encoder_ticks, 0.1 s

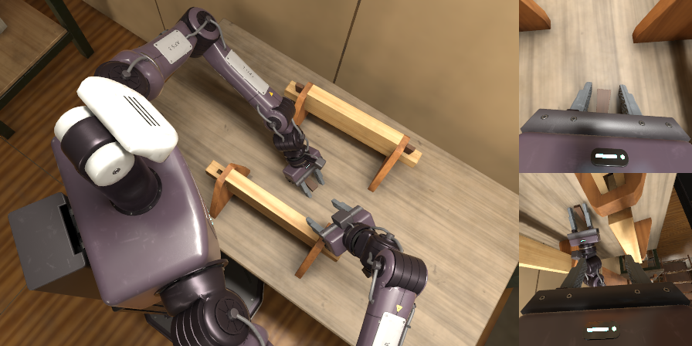R joints 46 60 -50 117 -72 17 41, 385 -97 1034, -13 69 -71, -98 -18 0, 66. L joints 58 38 -102 92 -24 -9 -122, 454 23 798, 20 -54 -82, -94 -34 0, 46. Torso joints 806. Base. Camera 146 -252 2017, 14 30 -94, 91 -42 0
2576,2732,1485,3379,1234,2244,2511,66,2709,2485,889,3092,1771,1940,663,46,806,0,0,2048

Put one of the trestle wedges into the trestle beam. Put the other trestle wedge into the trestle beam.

2576,2732,1484,3379,1234,2244,2511,66,2714,2490,891,3103,1765,1937,668,46,806,0,0,2048
